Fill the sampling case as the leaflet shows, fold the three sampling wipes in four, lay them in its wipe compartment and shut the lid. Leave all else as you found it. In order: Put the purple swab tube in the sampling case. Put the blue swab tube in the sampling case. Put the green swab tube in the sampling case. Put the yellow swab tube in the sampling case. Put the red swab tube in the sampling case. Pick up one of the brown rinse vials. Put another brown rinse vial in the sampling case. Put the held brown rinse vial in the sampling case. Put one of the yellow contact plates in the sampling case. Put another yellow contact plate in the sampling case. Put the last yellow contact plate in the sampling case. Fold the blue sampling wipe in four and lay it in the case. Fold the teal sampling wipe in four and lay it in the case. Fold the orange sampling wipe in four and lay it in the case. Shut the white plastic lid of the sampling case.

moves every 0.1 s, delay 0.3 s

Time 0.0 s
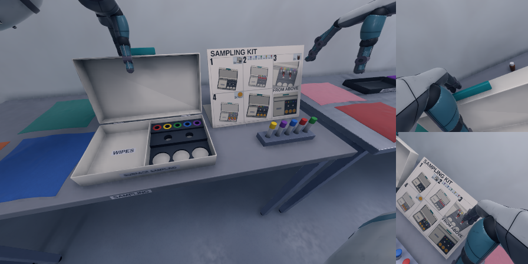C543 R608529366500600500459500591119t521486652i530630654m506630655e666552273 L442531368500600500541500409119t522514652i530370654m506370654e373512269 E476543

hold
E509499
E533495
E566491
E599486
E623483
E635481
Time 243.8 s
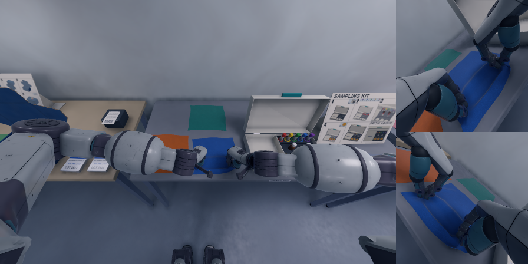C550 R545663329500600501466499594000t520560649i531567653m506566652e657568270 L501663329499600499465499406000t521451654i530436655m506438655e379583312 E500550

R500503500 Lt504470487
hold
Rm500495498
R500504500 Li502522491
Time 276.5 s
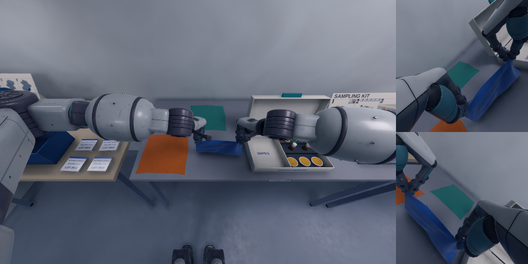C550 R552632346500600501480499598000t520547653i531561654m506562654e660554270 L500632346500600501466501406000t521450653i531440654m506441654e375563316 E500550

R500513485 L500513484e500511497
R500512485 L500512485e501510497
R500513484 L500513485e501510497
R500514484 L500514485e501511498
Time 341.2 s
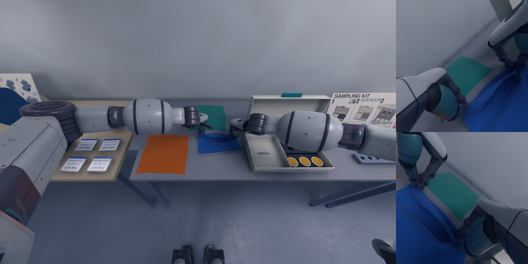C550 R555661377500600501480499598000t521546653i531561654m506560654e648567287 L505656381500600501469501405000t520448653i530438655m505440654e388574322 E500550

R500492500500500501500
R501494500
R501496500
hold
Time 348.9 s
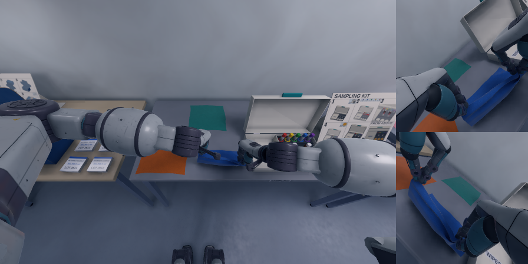C550 R554647328501600499479502598000t521546653i531561654m506560654e663560261 L504637332499600498469498405000t520448653i530438655m505440654e381570318 E500550

R500506491491500498500 L501507490491500503500
R500506491491500498500e496497510 L501507490490500503500
R500506491491500498500 L501508489490500503500
R500506491491500498500 L501508489490500503500
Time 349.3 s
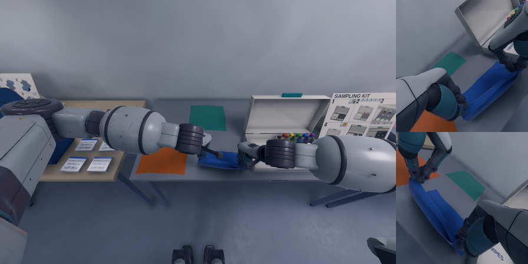C550 R554650324503599487479513597000t521546653i531561655m506560654e662560263 L504639328495599486469485406000t520448653i530438655m505440654e383570320 E500550

R500507490490500498500 L501509489491500503500e506501504
R500506491491500498500 L501507491491500503500e506499504
R500505493492500498500 L500506492492500502500e505501503
R500504494494500498500 L500505492493500502500
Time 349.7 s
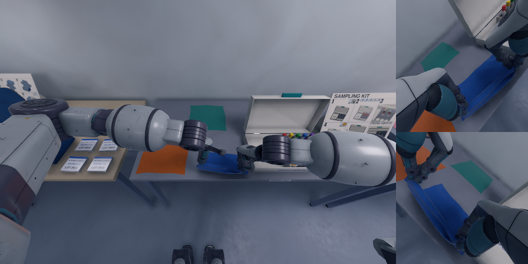C550 R554653319506596474480527594000t521546653i531561655m506560654e660560267 L504643323490595472470470409000t521448653i530438655m505441654e386571321 E500550

R499503496496500499500 L500504495495499502500
R500501498 L500501498
R501501499499500500500 L500501498499500500500
hold
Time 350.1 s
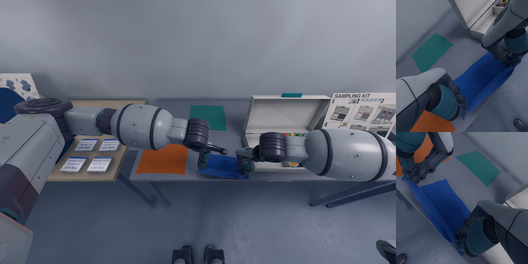C550 R554654316508593465481536591000t521546653i531561655m506560654e659560270 L504645319487592462472460413000t521448653i530438655m505441654e388571322 E500550

L500500500
hold
hold
hold
R500498500 L500497500
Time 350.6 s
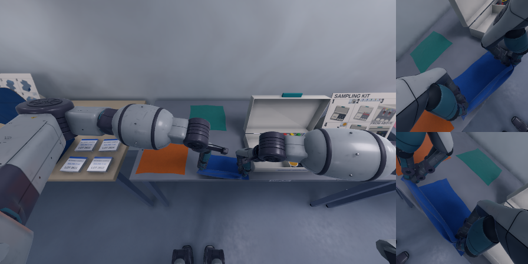C550 R554654316508593464481537591000t521546653i531561655m506560654e659561270 L504645318487591461472459413000t521448653i530438655m505441654e388572322 E500550

R499495501 L500493500
R499490501 L500488501
R500486502 L500482502
R500481503 L500476502501500500500
R499477503 L499473502e498482503
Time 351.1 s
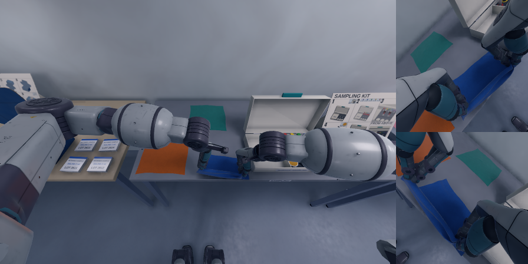C550 R554653316508593464481537591000t521546653i531561655m506560654e659560270 L504643318487591461472459413000t521448653i530438655m505441654e388570322 E500550

R499474503 L499472502e498481503
R499473503499500499500 L500470502e499482503
R500474503 L500472501501501500500e499484503
R499473504 L500471503e498483503
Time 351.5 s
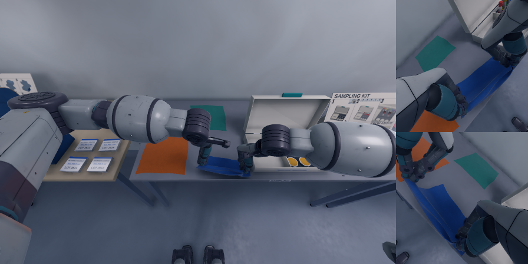C550 R554644317507593464481536591000t521546653i531561655m506560654e660556269 L504633320488592462472460413000t521448653i530438655m505441654e387564324 E500550

R499473504 L499471503e498484503
R499473504 L499472504501500499500e498484502
R500474504 L499480511503500499500e496487500
R500475507501500500500 L499487519506500498500
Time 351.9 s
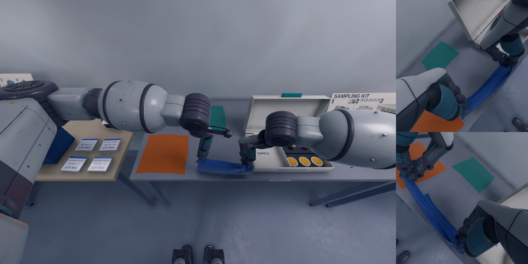C550 R554632319508593464481537591000t521546653i531561655m506560654e660552270 L504620321488592464471462412000t521448653i530438655m505441654e387557325 E500550

R499483514503500501500 L499498523507500498500
R499493520505500501500 L499508524507500498500
R499502523506500501500 L499513525507500498500
R499509523507500502500e498502503 L498514525507500498500
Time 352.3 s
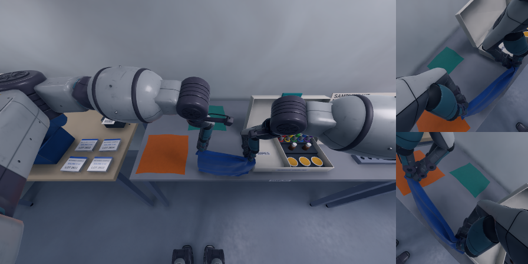C550 R553621321508593465481536591000t521546653i531561655m506560654e660549271 L504612327490595470470468410000t521448653i530438655m505441654e385553324 E500550

R499513522507500502500e499503502 L499516523506500498500
R500514521507500502500e498505502 L499516522505500498500
R500515521507500501500 L499517522505500498500
R500517521506500501500 L500519522504500498500e498508498
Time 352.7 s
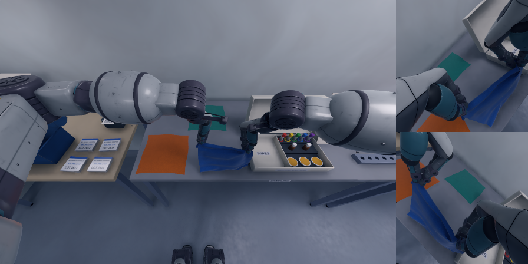C550 R553623331506596474480527594000t521546653i531561655m506560654e659550272 L503618338493597479470477407000t521448653i530438655m505441654e383557322 E500550

R499516521505500501500 L500518523504500499500
R500517521504500501500 L499518523504500499500
R500517520504500501500 L500518522503500499500
R500517520505500501500 L499518521503500499500
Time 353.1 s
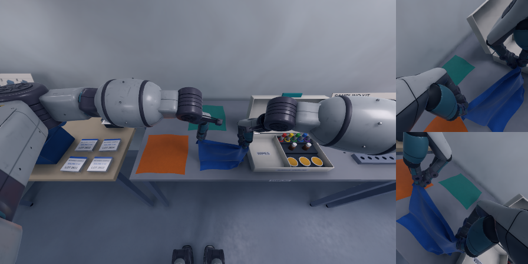C550 R553629341504598482480519596000t521546653i531561655m506560654e658553274 L504625348495599484469484406000t521448653i530438655m505441654e382560322 E500550

R500517520505500501500 L500518521504500499500
R500517520504500501500 L500518522504500498500e501508498
R500516521504500501500 L499518522503500498500e501507498
R500517521504500501500 L499518522503500499500e502509499
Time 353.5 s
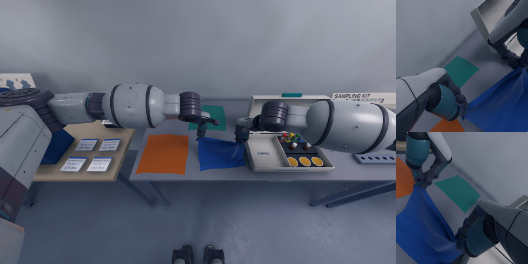C550 R553637350503599487479513597000t521546653i531561654m506560654e656557277 L503633358496599489469488406000t521448653i530438655m505441654e383565321 E500550

R500518520504500501500 L500519521504500499500e503511499
R500517520504500501500 L500518522504500499500e503510499
R500515520505500501500 L499517522504500499500e503509499
R500516518504500501500 L499518521503500498500e503510499
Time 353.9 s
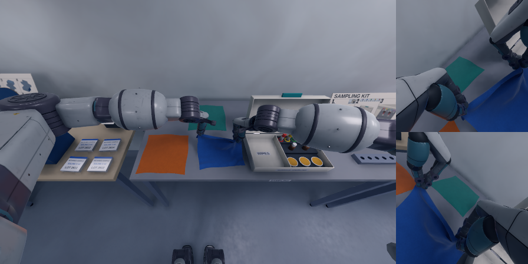C550 R553644360502600492479508598000t521546653i531561654m506560654e653560280 L504641368497600493468493405000t521448653i530438655m505441654e384568321 E500550

R499514515503500501500 L499516518503499498500e503509499
R500510513503500501500 L500513516503499499500
R501506509 L500509511
R500505504 L500506506
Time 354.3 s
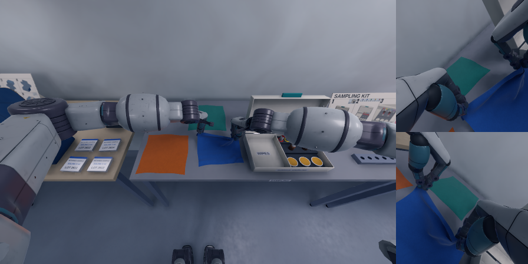C550 R553651369501600498479502598000t521546653i531561654m506560654e651564283 L503649377499600497468497405000t521448653i530438655m505441654e386572321 E500550

R500502502501500500500
L500500500501500500500
hold
hold
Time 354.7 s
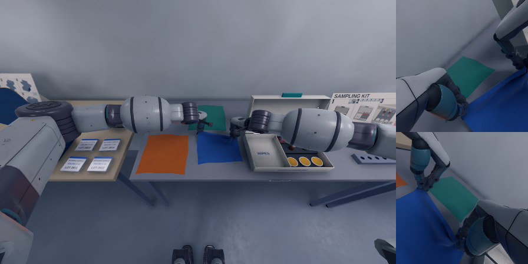C550 R553654372500600500479500598000t521546653i531561654m506560654e650565284 L504653382500600499469499405000t521448653i530438655m505441654e387574321 E500550

R500501499 L500502500
R500502498 L500503499
R500504497501500501500 L500505497501500499500
R500506495e501500499 L499506495
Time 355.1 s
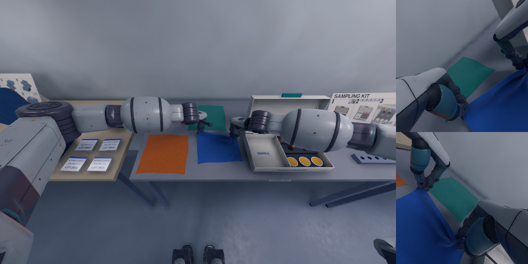C550 R553654372500600500479500598000t521546653i531561654m506560654e650566284 L504653382500600500469500405000t521448653i530438655m505441654e387574321 E500550

R500508493e501501499 L499509493
R500507493 L500510493
R500507491 L500509492
R500507490 L500508491
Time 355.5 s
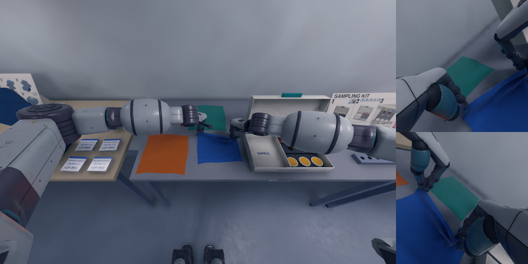C550 R553656370500600501479499598000t521546653i531561654m506560654e651566283 L503655380501600501469501405000t521448653i530438655m505441654e386576320 E500550

R501506489 L500507490
R501504489 L500507489e498502498
R500503491 L500506490
R499503492 L500504492
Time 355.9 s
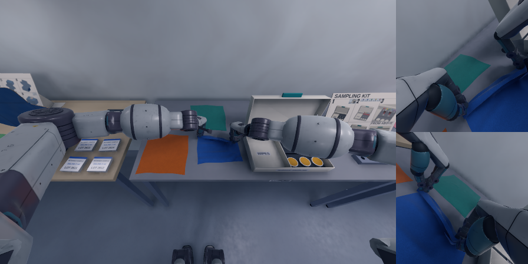C550 R553659366500600501479499598000t521546653i531561654m506560654e652567281 L503659376501600501469501405000t521448653i530438655m505441654e385579318 E500550

R500502494 L500503494
R500501497 L500502497
R500501499
L500501499
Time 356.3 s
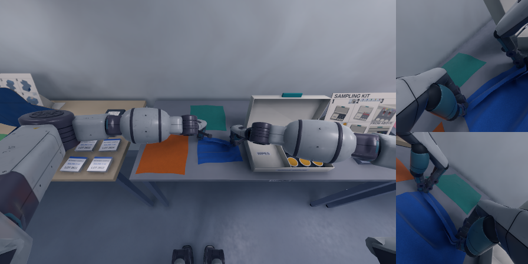C550 R553660362500600501479499598000t521546653i531561654m506560654e652568279 L503661372501600501469501405000t521448653i530438655m505441654e385580317 E500550

hold
hold
hold
hold
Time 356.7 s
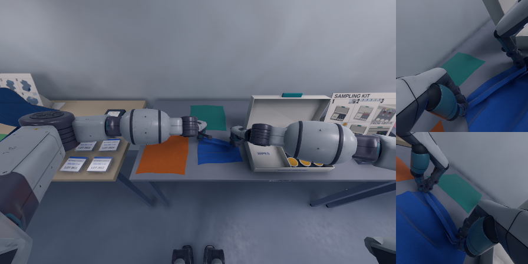C550 R553661362500600501479499598000t521546653i531561654m506560654e652568279 L503661372501600501469501405000t521448653i530438655m505441654e385580317 E500550

R500501500 L500501500
R500502500
R500502500 L500501500
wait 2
Ri497481492m501491495 Lt504471487m502507496
R500500502t503520492i498492496m500500497 L500500501t503483492i499508497m501499498
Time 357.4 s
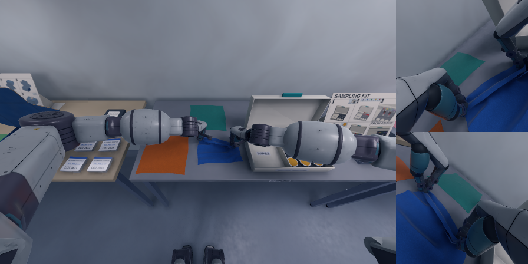C550 R553661362500600501479499598000t521546653i531561654m506560654e652568279 L503661372501600501469501405000t521448653i530438655m505441654e385580317 E500550

R500500505t501498498i499513501m500514500 L500500503t501508499i500490500m500482501
R500500506t500483500i499524501m500521501 L500500504t501518500i501478500m500475502
R500500506t501478501i499525500m501526501 L500501504t501524501i500478500m500479501
R500500506i499519499m500517500 L500500503t500520501i500481500m500484500
R500500506t500493500i500507499 L500500503
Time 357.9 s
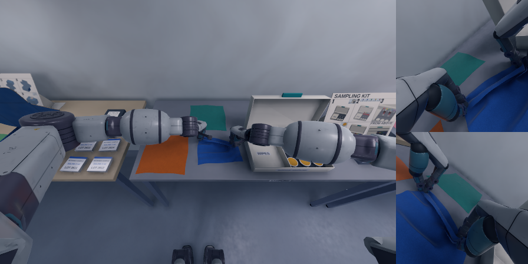C550 R553661363500600501479499598000t521548652i530567655m505567653e652569280 L503661372501600501469501405000t520449652i530434655m506433653e385580317 E500550

R500500506m500502500 L500500503i499497499m500495500
R500500506 L500500503
R500500506 L500499504
R500500505 L500500504
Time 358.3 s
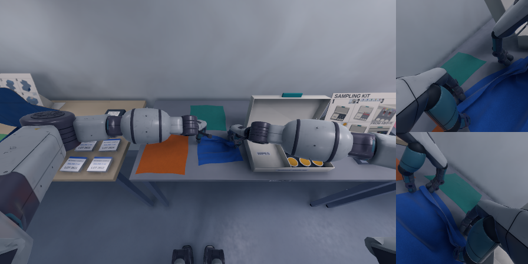C550 R553661366500600501479499598041t521527653i530589654m506588654e651569281 L503662374500600501469501405039t522472653i530412655m506412654e385580318 E500550

R500500505 L500501503
R500501506 L500501503
R500502506 L500501503
R500502506 L500501503
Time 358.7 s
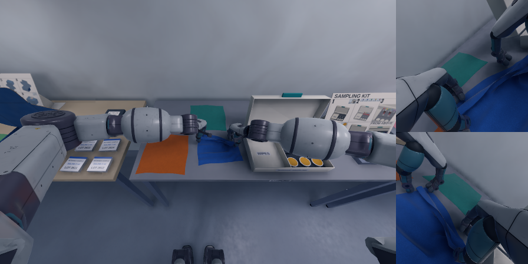C550 R553661368500600501479499598041t521528653i530588654m506588654e650569282 L503662375501600501469501405040t521472653i530412654m506412654e386580318 E500550

R500501506 L500501503
R500501505 L500501504
R500501503
hold
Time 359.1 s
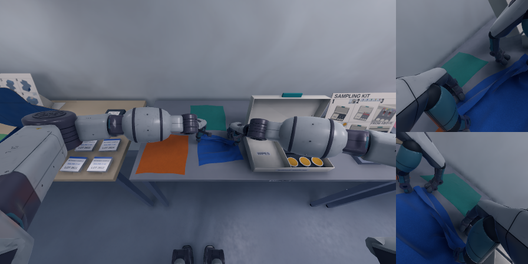C550 R553662371499600501479499598041t521528653i530588654m506588654e649569283 L503662376500600501469501405040t521472653i530412654m506412654e386580318 E500550

hold
hold
R500498500 L500497500
R500495500 L500493500
R501489500 L500486500
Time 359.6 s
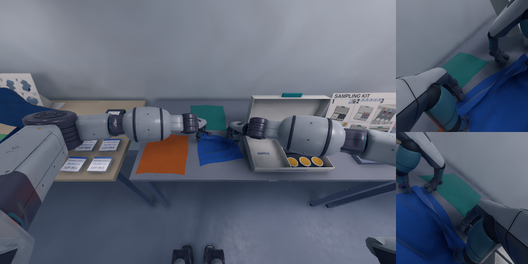C550 R553662372500600501479499598041t521528653i530588654m506588654e649570284 L503662377501600501469501405040t521472653i530412654m506412654e386580318 E500550

R501485499 L500481497
R500482494 L500481489e494489500
R499482487 L500485479e493492498
R501487480500501500500 L500491472e492498496
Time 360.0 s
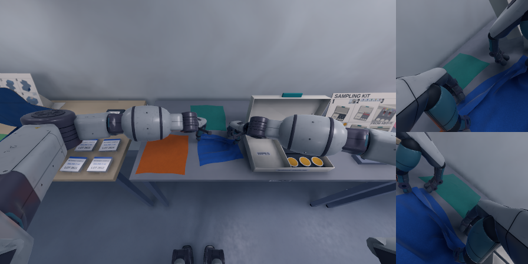C550 R553659372500600501479499598040t521528653i530588654m506588654e650568283 L503658377501600501469501405040t521472653i530412654m506412654e385578318 E500550

R501494474 L500496469e493503495
R501498472 L501499468e494504494
R501498472 L501498469e495504495
R500498472 L501499469e496504495
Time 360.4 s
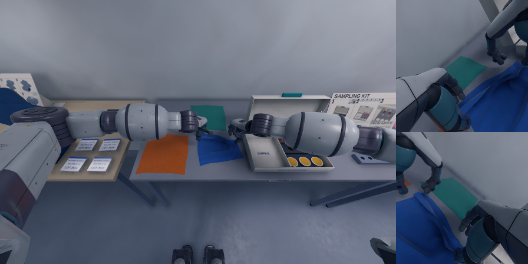C550 R553653365499600502480498598040t521528653i530588654m506588654e654566278 L503653368501600501469502405040t521472653i530412654m506412654e382577317 E500550

R501500472 L501501468e496506495
R501500474 L501499469e497505496
R501505474 L501503469e498507496
R501509480500500500500 L501509476e499510496
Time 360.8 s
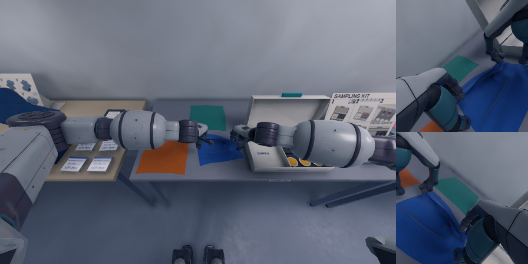C550 R554652353500600502480498598040t521528653i530588654m506588654e657565272 L503652354501600501469502405040t521472653i530412654m506412654e380579314 E500550

R501510488 L501511484e501509497
R501510493 L501512489
R500505497 L501508495
R500502499
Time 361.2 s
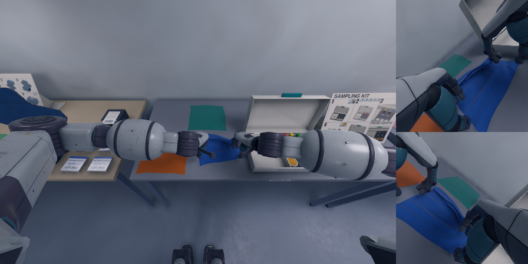C550 R554654344500600502480498598040t521528653i530588654m506588654e659566268 L504654343501600501469502405040t521472653i530412654m506412654e380583313 E500550

hold
hold
R500501500 L500501500
R501501502 L501501499500498500500
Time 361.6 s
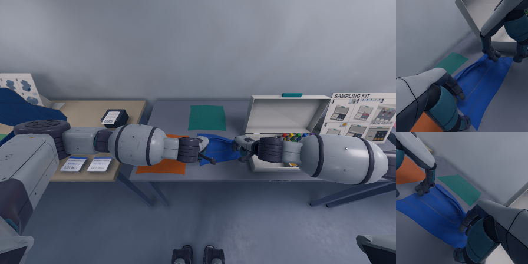C550 R554656342500600502480498598040t521528653i530588654m506588654e659566267 L504657340500600501469501405040t521472653i530412654m506412654e380584312 E500550

R502502504 L501502499500496500500
R504503506 L502503498500495500500
R505504507 L503504498500493500500
R505504509 L503504497501491500500
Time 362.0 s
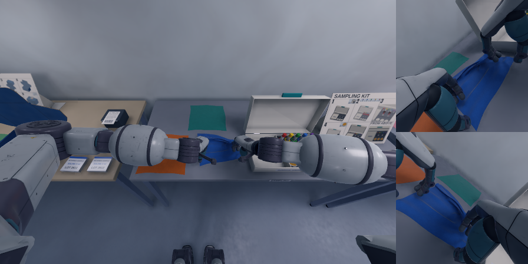C550 R555657343500600502480498598040t521528653i530588654m506588654e659566267 L504657340501600501472501404040t521472653i530412654m506412654e381585312 E500550

R506504509500499500500 L504504497501491500500
R506504509 L504505497500491500500e512509503
R504505506 L503506498500493501500
R502506504 L502506499500496501500
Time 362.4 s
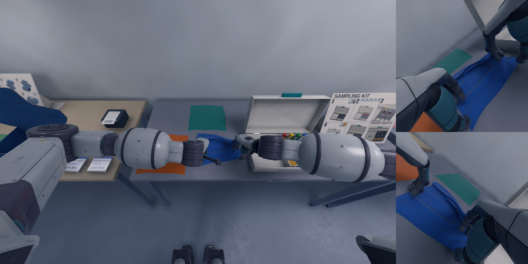C550 R557659346500600502479498598040t521528653i530588654m506588654e659566267 L506659338501600502484502401040t521472653i530412654m506412654e385591312 E500550

R501506501 L500505499
R500503500 L500503500
hold
hold
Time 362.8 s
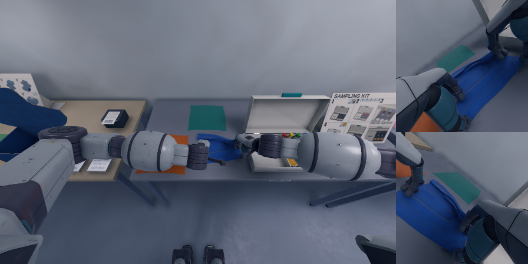C550 R558661348500600502479498598040t521528653i530588654m506588654e658567268 L506661338500600501491501400040t521472653i530412654m506412654e388593313 E500550

L500500500
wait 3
R500501500 L500501500
R500503500 L500503500
R500503500 L500503500
R500503501 L500502500
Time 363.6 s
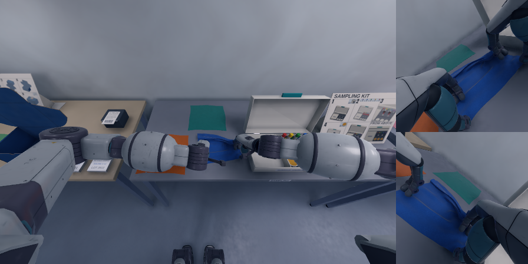C550 R558662348500600502479498598040t521528653i530588654m506588654e658567268 L506662338500600502491502400040t521472653i530412654m506412654e388593313 E500550

R500502501 L500502500
R500503500 L500503500
L500503500
hold
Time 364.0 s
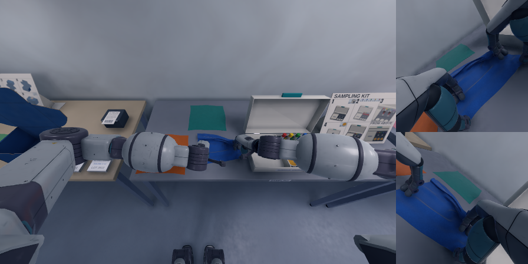C550 R558663348500600502479498598041t521527653i530588654m506588654e658568268 L506663338500600502491501400040t521472653i530412654m506412654e388594313 E500550

hold
L500502501
Rt501500501
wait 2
R500503501500500500500t501499500 L500502501500500500500
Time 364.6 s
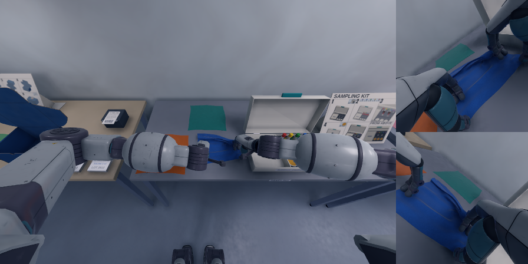C550 R558663348500600501479499598040t521528653i530588654m506588654e658568268 L506663338500600501491501400040t521472653i530412654m506412654e388594313 E500550

R500503501498500500500 L500502501498500500500
L500502501498500500500
R500502500
hold
Lm500500501
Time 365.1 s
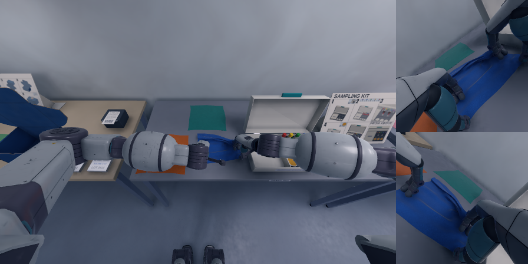C550 R558663349500600499479500598040t522527653i530588654m506588654e658568269 L506663338500600499491499400040t521472653i529412654m506412654e388594313 E500550

R500503500 Li501499501
hold
Rt500501500 L500503500
hold
Lm500499500
Ri500501501
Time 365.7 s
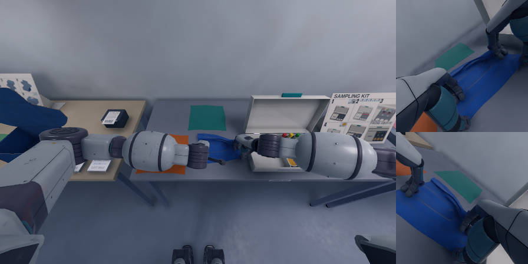C550 R558663349500600500479500598040t522528653i530588654m506588654e658568269 L506663338500600500491500400040t521473653i530412655m506412654e388594313 E500550

Li500499500
Lm500499500
R501503500 L500503500500500500500
R501503500499500499500i500501500 L500502500m500499501
Lm500499501
hold
L500503500
Lt501499500i499499500
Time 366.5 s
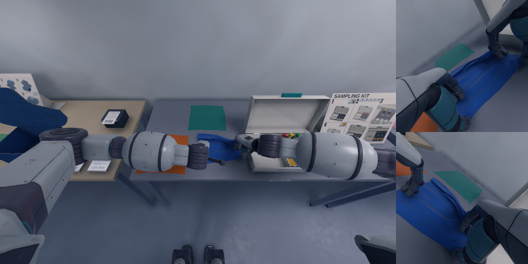C550 R558663348500600500479500598040t522528653i530588655m506588654e658568269 L506663338500600500491500400040t521472653i530412655m506412654e388594313 E500550

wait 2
Li500501500
hold
Ri499501500 Lm500498500
hold
Li501500500
hold
R501504500500501500500
Ri500501501
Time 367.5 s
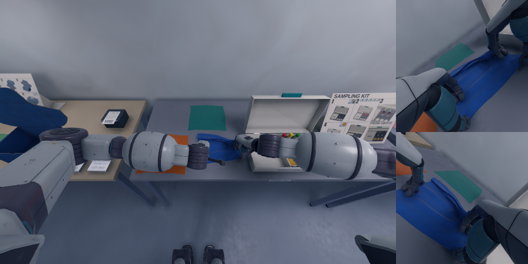C550 R558663348500600500479500598040t522528653i529588654m506588654e658568269 L506663338500600500491500400041t521472653i530412655m506411654e388594313 E500550

Rt500503500i501498500m500497500 Lt501497500i500503500m500502500
Rt500505500i501495500m500495500 L500504500t500495500i500505500m500505500
Ri501494500
Rt500505500i500495500m500495500 Lt500495500i500505500m500505500
R500505501t500505500i500495500m500495500 Lt500495500i500505500m500505500
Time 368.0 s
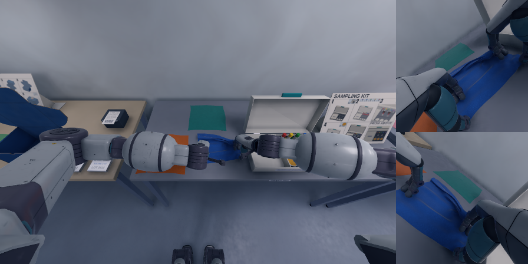C550 R558663349500600500479499598038t522529653i530588655m506587654e658568269 L506663338500600500491500400039t521472653i530413655m506411654e388594313 E500550

R500504501t500505500i500495500m500495500 L499503501t501495500i500505500m500505500
Rt500506500i500495500m500495500 Lt501494500i500505500m500505500
Rt500507499i500495500m500495500 Lt500494500i500505500m500505500
Rt500507499i500495500m500495500 Lt500494500i500505500m500505500
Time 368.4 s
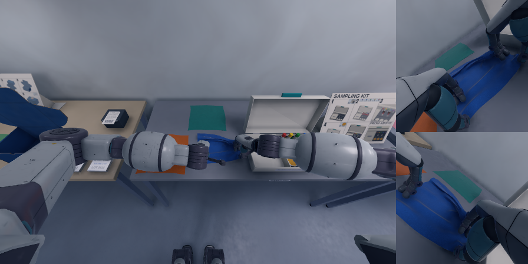C550 R558663348500600500479500598028t521532654i530581655m506581654e658568269 L507663338501600499491499400030t521469654i530419655m506418654e388594313 E500550

Rt500507499i500495500m500495500 Lt500493499i500505500m500505500
Rt500505500i500495500m500495500 Lt500492499i500505500m500505500
Rt500504500i500495500m500495500 Lt500492499i500505500m500505500
Rt500504500i500495500m500495500 Li500505500m500505500
